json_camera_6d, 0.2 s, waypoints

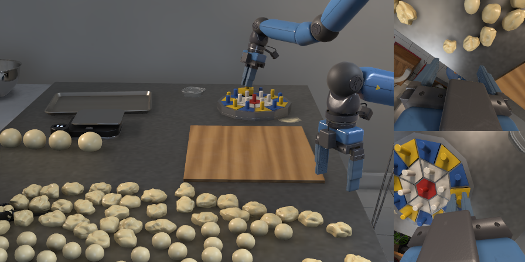R 195 -186 2258, -25 95 16, -52 -27 81, 14. L 312 102 1295, 0 94 33, -47 -29 83, 94. Base. Camera 644, 0 -94 -33
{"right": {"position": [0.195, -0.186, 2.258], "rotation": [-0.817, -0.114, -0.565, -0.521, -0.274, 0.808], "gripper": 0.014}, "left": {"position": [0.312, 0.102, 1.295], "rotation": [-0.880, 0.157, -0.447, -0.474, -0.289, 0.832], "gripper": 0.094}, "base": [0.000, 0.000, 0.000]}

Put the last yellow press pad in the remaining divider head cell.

{"right": {"position": [0.193, -0.182, 2.258], "rotation": [-0.814, -0.112, -0.570, -0.526, -0.274, 0.805], "gripper": 0.007}, "left": {"position": [0.312, 0.102, 1.295], "rotation": [-0.881, 0.157, -0.447, -0.474, -0.289, 0.832], "gripper": 0.094}, "base": [0.000, 0.000, 0.000]}
